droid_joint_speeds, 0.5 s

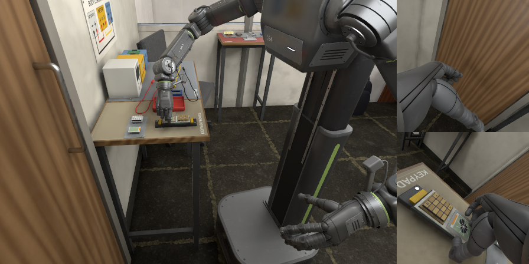R joints 53 55 -87 97 -85 38 128, 436 -174 22, 0 0 -100, 19 98 0, 28, tips 13 11 91, 13 67 92, 5 37 63, -8 34 56, -18 33 50. L joints -48 7 46 121 95 -49 4, 263 374 106, 52 -71 -48, -78 -62 7, 81, tips 13 10 103, 18 -89 104, 3 -90 105, -11 -90 102, -24 -88 86. Torso joints 804. Base. Camera 531 603 517, -21 -79 -58, -97 26 1

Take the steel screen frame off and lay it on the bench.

[0.00, 0.00, 0.00, 0.00, 0.00, 0.00, 0.00, 0.91, 0.001, 0.023, -0.004, 0.003, -0.025, -0.006, 0.000, 0.000, -0.004, 0.000, 0.000, -0.004, 0.000, 0.000, 0.000, 0.00, 0.00, 0.00, 0.00, 0.00, 0.00, 0.00, 0.00, 0.000, 0.000, 0.000, 0.000, 0.000, 0.000, 0.000, 0.000, 0.000, 0.000, 0.000, 0.000, 0.000, 0.000, 0.000, 0.000, 0.000, 0.000, 0.000]
